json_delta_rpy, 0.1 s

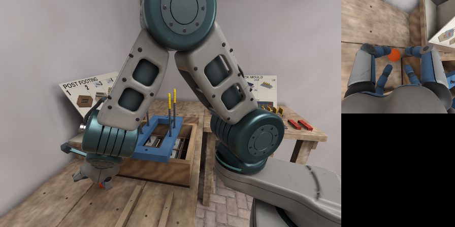R 648 64 101, 64 -30 -71, -42 -91 0, 56, tips 0 -38 158, 37 0 157, 0 37 157, -37 0 157. Base. Camera 235 330 470, 41 -83 -37, -90 -43 -3

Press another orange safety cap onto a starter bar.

{"arm": {"position": {"x": 3.7, "y": -1.6, "z": -11.5}}}
